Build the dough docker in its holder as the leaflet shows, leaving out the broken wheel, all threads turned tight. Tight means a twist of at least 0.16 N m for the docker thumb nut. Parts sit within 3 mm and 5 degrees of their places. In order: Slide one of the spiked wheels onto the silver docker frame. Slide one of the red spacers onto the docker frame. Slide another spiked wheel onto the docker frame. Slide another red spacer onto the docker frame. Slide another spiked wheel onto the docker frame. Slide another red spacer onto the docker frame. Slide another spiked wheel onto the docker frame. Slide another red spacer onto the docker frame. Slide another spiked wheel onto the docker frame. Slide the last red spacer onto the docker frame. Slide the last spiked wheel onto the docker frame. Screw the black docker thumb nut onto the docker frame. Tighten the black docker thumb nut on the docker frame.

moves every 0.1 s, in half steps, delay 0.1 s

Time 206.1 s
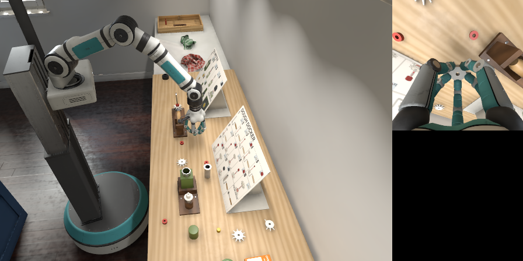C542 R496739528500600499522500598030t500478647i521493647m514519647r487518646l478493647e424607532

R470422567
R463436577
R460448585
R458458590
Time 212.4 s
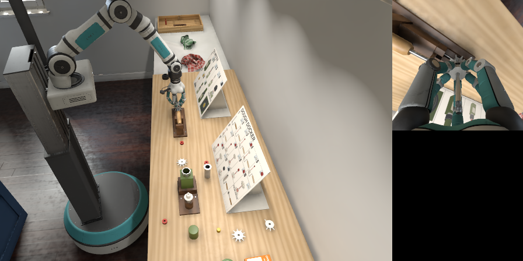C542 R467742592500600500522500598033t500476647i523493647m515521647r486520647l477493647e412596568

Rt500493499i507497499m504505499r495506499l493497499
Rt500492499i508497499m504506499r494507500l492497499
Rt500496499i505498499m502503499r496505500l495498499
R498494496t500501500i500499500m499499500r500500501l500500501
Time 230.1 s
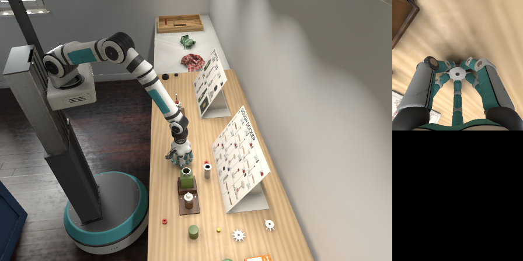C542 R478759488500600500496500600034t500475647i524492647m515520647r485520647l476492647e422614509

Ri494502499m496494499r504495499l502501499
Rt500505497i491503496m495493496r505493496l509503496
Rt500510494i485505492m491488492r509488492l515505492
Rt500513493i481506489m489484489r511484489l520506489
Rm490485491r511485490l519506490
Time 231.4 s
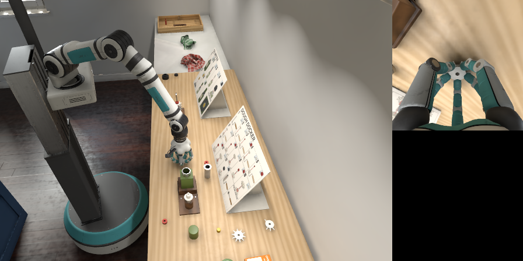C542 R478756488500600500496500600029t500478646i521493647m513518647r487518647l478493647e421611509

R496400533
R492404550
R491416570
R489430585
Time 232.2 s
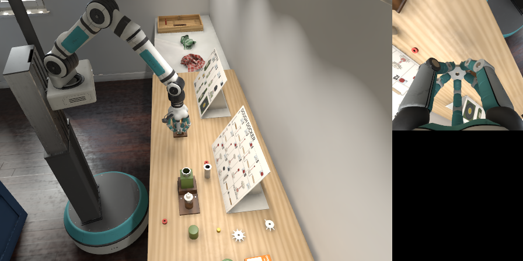C542 R475724515500600500496500600029t500478646i521493647m513518647r487518647l478493647e409584527

R486478608
R486476608
R486478608
R486478608
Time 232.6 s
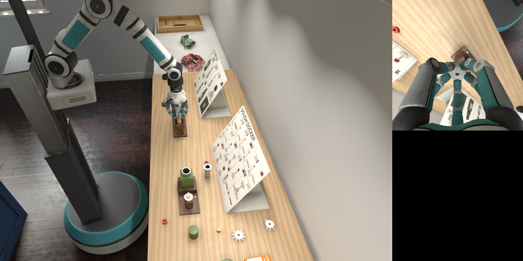C542 R473719539500600499496501600029t500478646i521493647m513518647r487518647l478493647e405580538

R486478606
R487478605
R488480607
R488482607
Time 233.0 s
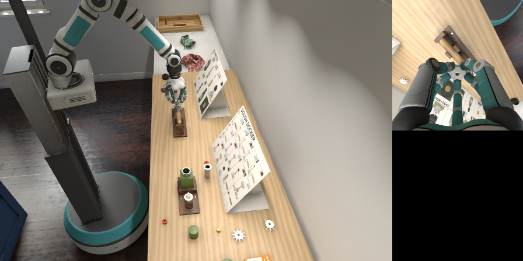C542 R470714562500600499496501600029t500478646i521493647m513518647r487518647l478493647e401577549

R487486603
R487490594
R490494573
R495496546
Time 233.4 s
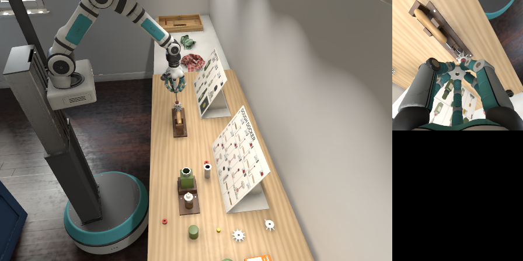C542 R468712585500600499496501600029t500478646i521493647m513518647r487518646l478493647e399578559

R497498521
hold
hold
hold
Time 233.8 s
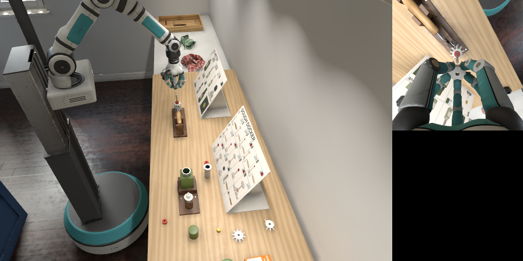C542 R467711592500600500496500600029t500478646i521493647m513518647r487518646l478493647e399579562

hold
hold
R499500494
hold
hold
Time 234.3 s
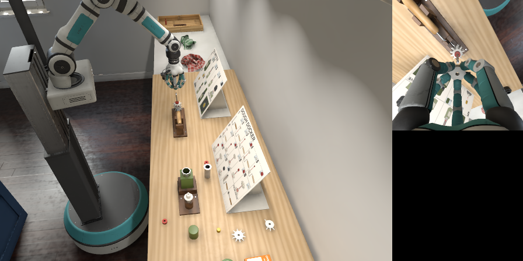C542 R467712592500600500496500600029t500478646i521493647m513518647r487518646l478493647e399579562

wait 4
R498500496
R498504496i482504491r511486491
R496508497
R496510497
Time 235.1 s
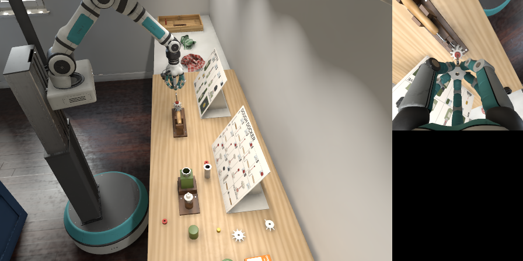C542 R467712592500600500496500600029t500478646i521493647m513518647r487518646l478493647e399579562

R496510497
R498508496
R498508496
R499508498
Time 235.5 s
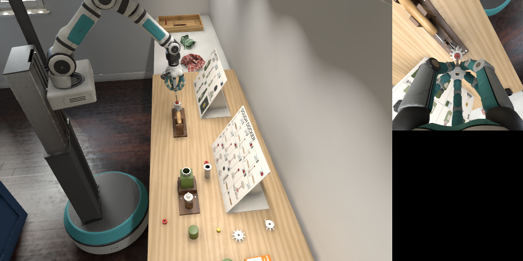C542 R467715592500600500496500600029t500478646i521493647m513518647r487518646l478493647e400580563

R499510498
R499510498
R498508496
R498508496
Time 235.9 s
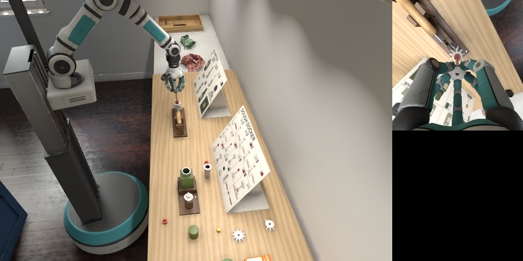C542 R467717592500600500496500600029t500478646i521493647m513518647r487518646l478493647e401581563

R498508496
R499510498
R499510498
R497510499
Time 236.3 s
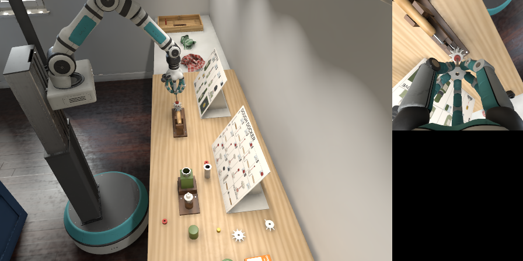C542 R467720592500600500496500600029t500478646i521493647m513518647r487518646l478493647e402582563

R498508496
R498508496
R499506498
R499502498
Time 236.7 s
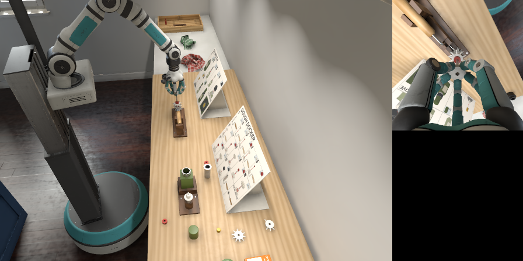C542 R467722592500600500496500600029t500478646i521493647m513518647r487518646l478493647e404584564

hold
hold
R498514496
R499532498
R499550498
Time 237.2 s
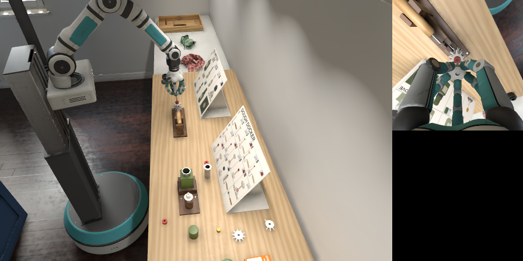C542 R467724592500600500496500600029t500478646i521493647m513518647r487518646l478493647e404585564

R494570496t500509496i486505493m492489494r508490494l514505493
R499552498t500503499i495502498m497496498r503496498l505502498
R498528496t500499500i501500500m500500499r500500499l500499500
R498510496m500500499r500500499
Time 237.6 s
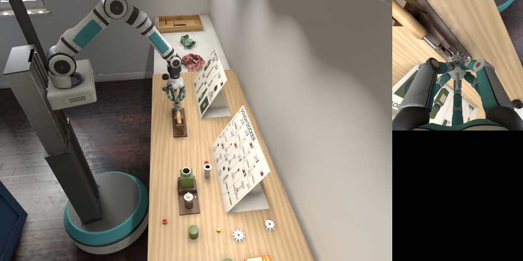C542 R467735592500600500496500600029t500477646i522493647m514518647r487518646l478492647e409592567

Rt500499500m500500499r500500499l499500500
Ri501499500m500501500r500501500
Rt500497499i503499499m502502500r498502500l497499499
Rt500493499i507498499m504506500r496506500l494498499
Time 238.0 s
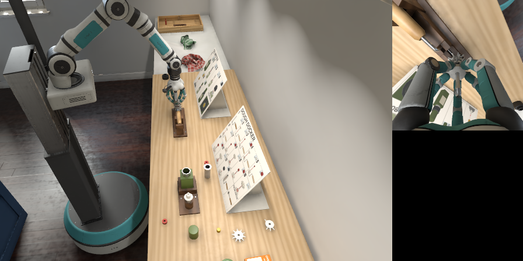C542 R467737592500600500496500600032t500476647i523492647m514520646r486519646l476492647e410593567

Rt500494500r496506500l494498499
Ri504499500m502503500r497504500l497499500
R498496496i501500500
R498484496
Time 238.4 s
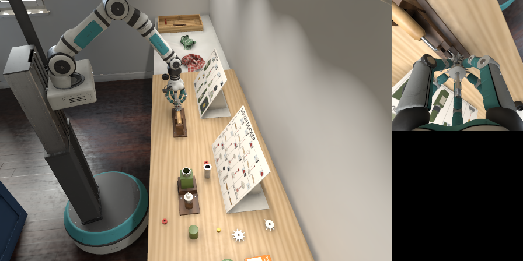C542 R467737592500600500496500600045t500469646i529490647m518525646r482525646l471490646e410593567

R499468498
R499444498
R497426499
R497418499
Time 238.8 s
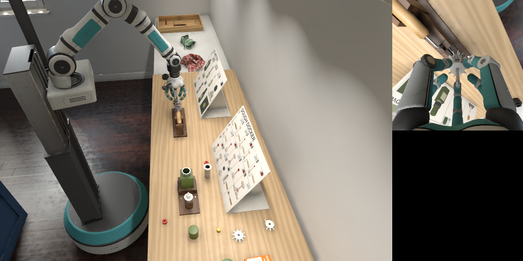C542 R467730592500600500496500600046t500469646i529490647m518525646r482525646l471490647e407588565

R498420496
R501436497
R499458498
R499480498
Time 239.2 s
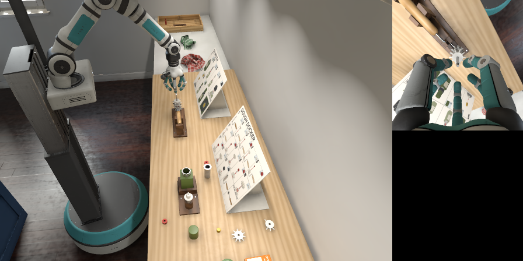C542 R467714592500600500496500600046t500469646i529490647m518525646r482525646l471490647e400580562

hold
hold
hold
hold
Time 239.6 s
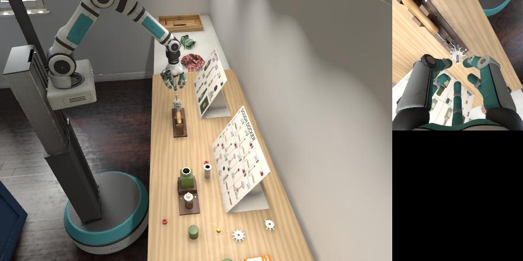C542 R467712592500600500496500600046t500469646i529490647m518525646r482525646l471490647e399579562

B504495500
B511488500
B518479500
B525470500
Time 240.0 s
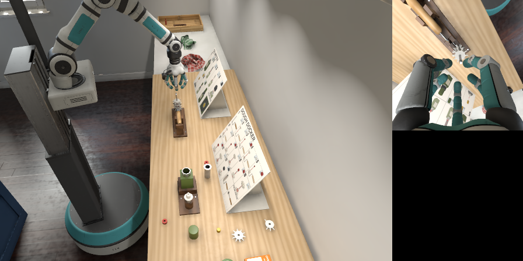C542 R470711590500600500496500600046t500469646i529490647m518525646r482525646l471490647e402579561

B531463500
B536458500
B540454500
B542451500
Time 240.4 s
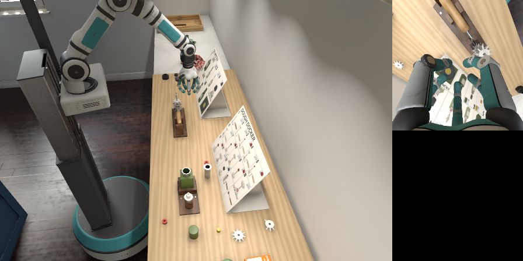C542 R490712578500600500496500600046t500469646i529490647m518525646r482525646l471490647e419579550

B543451500
B542452500
B540454499
B536457499
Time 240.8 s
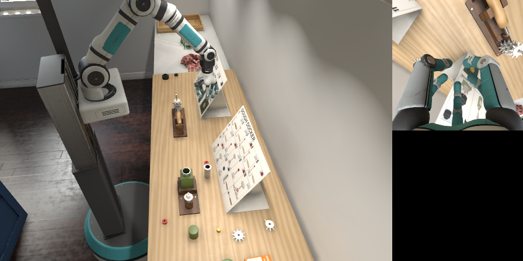C542 R515712565500600500496500600046t500469646i529490647m518525646r482525646l471490647e444579537

B531463500
B525470500
B519478500
B512487500
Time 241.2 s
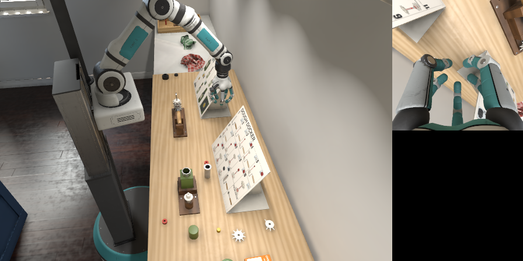C542 R532712554500600500496500600046t500469646i529490647m518525646r482525646l471490647e462578526

hold
hold
hold
hold
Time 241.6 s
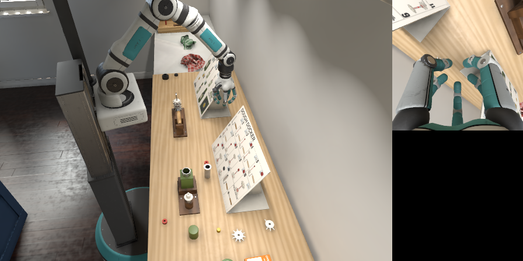C542 R534711554500600500496500600046t500469646i529490647m518525646r482525646l471490647e466578524

hold
hold
hold
hold
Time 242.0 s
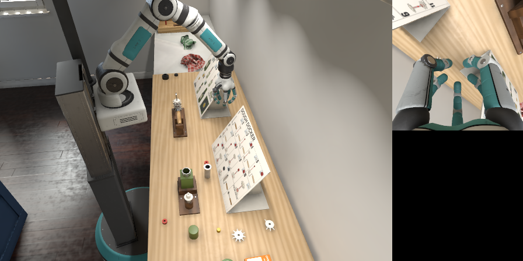C542 R534712554500600500496500600046t500469646i529490647m518525646r482525646l471490647e466579524

R492502484t500502500i498501500m499499500r501499500l502501500
R488506464i497501499m499498499l503501499
R478512439500502500500t500506498i492503497m495494497r505494497l508503497
R472516421t500501500i499500500m500500501r501499500l501500500
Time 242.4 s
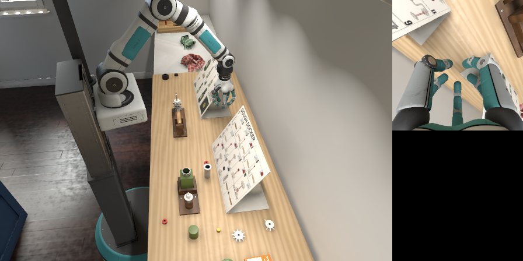C542 R533713549500600500497500600043t500471646i527491646m517523646r482524646l473491646e466578523

R466522408500504500500t500502499i497501499m498498499r502498499l503501499
R463522402500508500500t500498501i503499502m502502502r498502502l497499502
R463522402500510500500
R463524402500510500500
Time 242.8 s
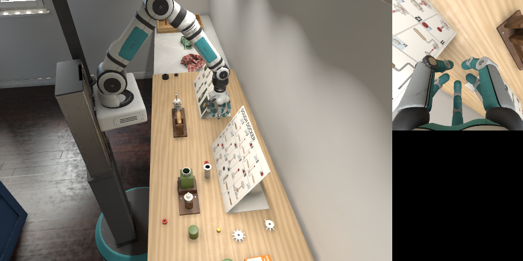C542 R525718529500600500501500600039t500472646i526492646m516522646r484523646l475492646e465575515

R465524402500510500500
R465524402497512499500m500501500l499500500
R464530404497512499500
R464540409498510501500
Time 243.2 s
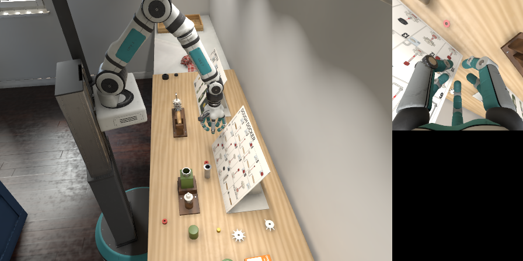C542 R518724508500600500509500600041t500471646i527491647m517523647r483523647l473491647e465573505

R466552414498510501500
R471562423500508500500
R477574442500506500500
R483576459
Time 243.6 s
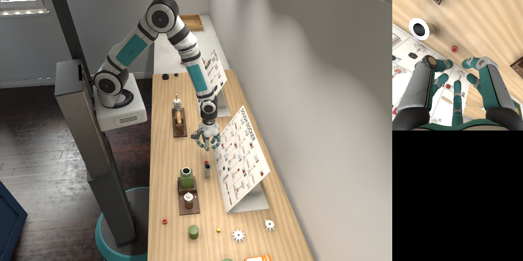C542 R511736491500600501516499599042t500471646i527491647m517524647r483523647l473491647e471578495

R490562478497502499500
R496542491
R497520499
hold
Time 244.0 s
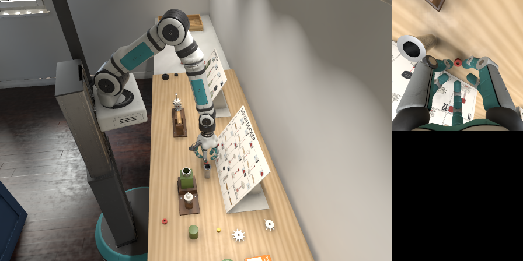C542 R510748487500600500517500599042t500471646i527491647m517524647r483523647l473491647e479588491

R497498499
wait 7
R498498501
hold
hold
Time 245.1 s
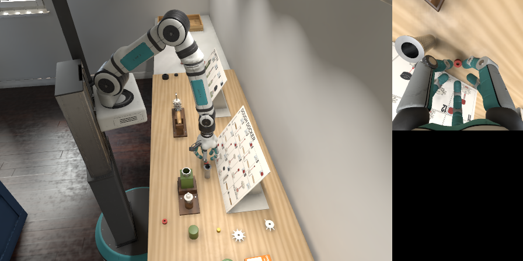C542 R510749487500600500517500598042t500471646i527491647m517524647r483523647l473491647e480589491

R498500501
hold
R498500501t500501500i498501500m499498500r501499500l502501500
R497510499500504500500i498501499m499498499r501499499l502501499
R496524497500508500500t500504498i493502497m496494497r504494497l507502497
R496538497500510500500t500502500i498500500m499498500r502498500l502500500
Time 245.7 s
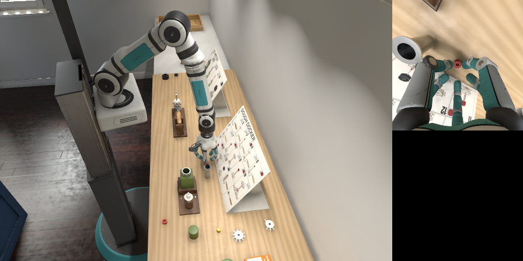C542 R510750487500600500519500598039t500472646i525492646m516522646r484522646l474492646e480589491

R497542499500508500500t500502499i497501499m498497499r502498499l503501499
R497534499t500504498i494502497m496495497r504495497l506502497
R497520499t500501501i500500501m500500501r500500501l500500501
R497510499t500503502i498501502m499498502r501498502l502501502
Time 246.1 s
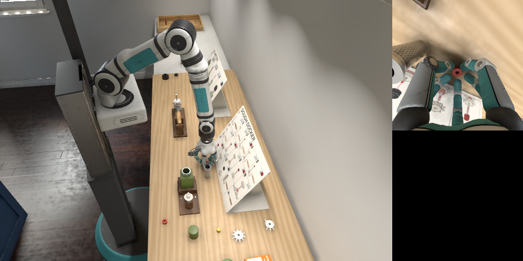C542 R510759487499600500524501597029t500476645i520494644m513517644r487518644l480493644e485596490

R498506501t500505502i496501503m498497503r502497503l504501503
Rt500509501i497501501m495493501r505493501l508503501
Rt500505500i495502500m497496500r503496500l505502500
Ri497501499l502501499
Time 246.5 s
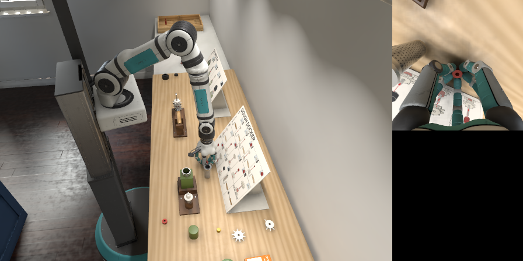C542 R510760487500600500524500597020t500482647i518494647m511514647r489515647l483495647e486598490

R497502499500502500500t500504497i492503496m496495496r504495496l506502496
Rt500508495i488504493m492490493r507490493l511504493
Rt500510494i486505492m491488492r509488492l514504492
R499496498t500509495i487504493m492489493r508489493l513504493
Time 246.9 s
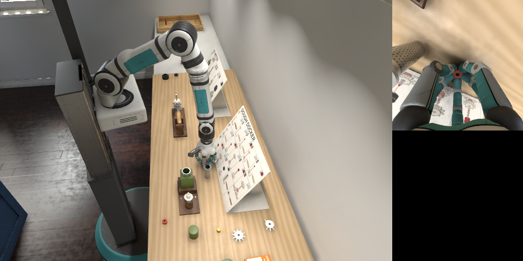C542 R509760487500600500524500597016t500484646i516495646m510513646r490513646l485495646e486598490

R499482498t500508496
R498462501
R494434507i488505493
R492412515
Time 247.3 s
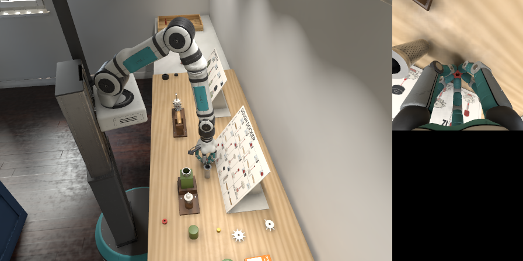C542 R510754487500600500524500597016t500484646i515494646m509513646r490513646l485496646e484595490

R487404528
R480406542
R475418560
R469432574
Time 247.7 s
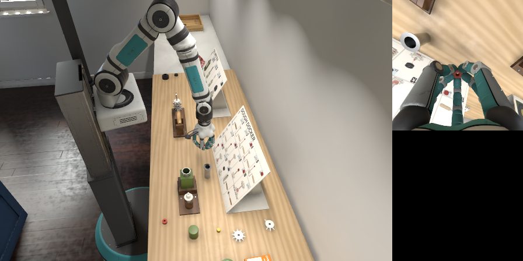C542 R506734494500600499524501597016t500484646i515494646m509513646r490513646l485496646e471578496

R463448586
R462460593
R459472596i488506493r509490493l513502494
R460478598
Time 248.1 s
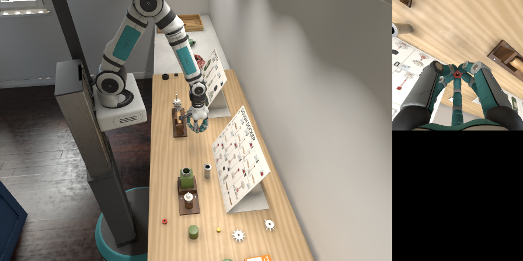C542 R499724514500600499524501597016t500484646i515494646m509513646r490513646l485495646e458569506

R458480599
R458482599
R457482597
R459482596
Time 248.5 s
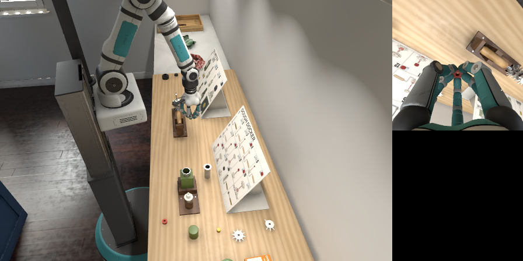C542 R490719535500600498524501597016t500484646i515495646m509513646r490513646l485495646e450565516

R460480598
R460480598
R458480599
R460482598m492490493l513504492
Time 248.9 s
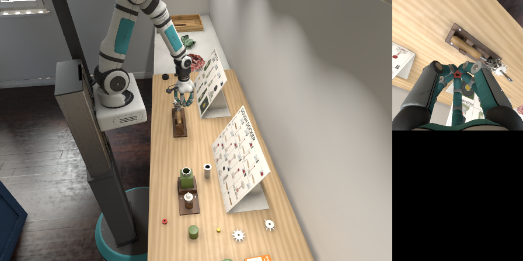C542 R481715557500600498524501597016t500484646i515495646m509513646r490513646l485495646e442564524

R460484598
R460488598
R461494596
R464498588
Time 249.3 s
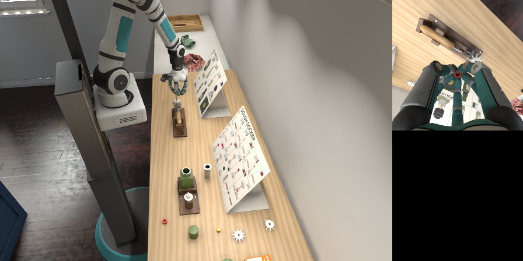C542 R472712578500600499525501597016t500484646i515495646m509513646r490513646l485495646e437565532

R471500566
R480502542
R491500519
R498498505
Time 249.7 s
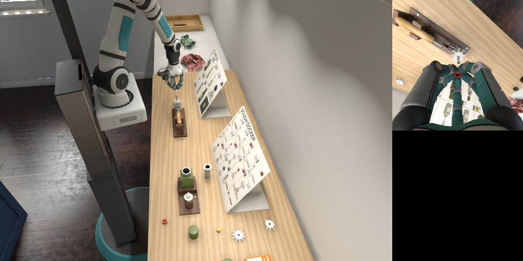C542 R467713592500600499524501597016t500484646i515495646m509513646r490513646l485495646e435568540

R499498498503500501500
hold
hold
hold
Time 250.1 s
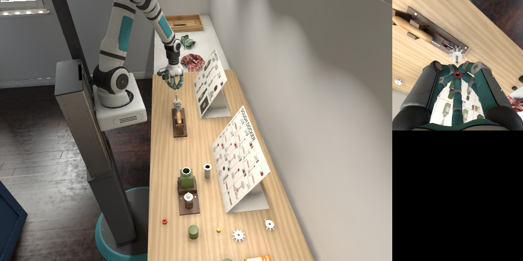C542 R467713592500600500524500597016t500484646i515495646m509513646r490513646l485495646e435568540

hold
R500498496
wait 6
R501500497
R499504498
R498508496
